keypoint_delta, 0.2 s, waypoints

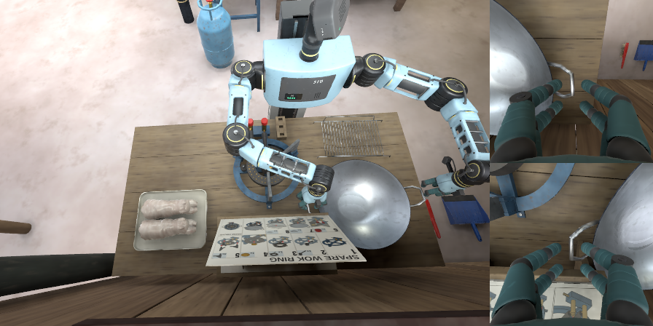R 208 919 171, 2 99 -16, 99 0 10, 27, tips 18 -22 131, 19 22 131, -19 22 131, -19 -21 131. L 677 902 214, -1 100 0, 100 1 4, 26, tips 18 22 131, 19 -21 131, -19 -21 131, -19 21 131. Base. Camera 1831, -5 93 35, 100 5 0

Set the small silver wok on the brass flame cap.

R501506500494500498503500499t500500500i500500500m500500499r500499499 L502518494507500504498501498t500500500i500499500m500499500r500501500 B500500500
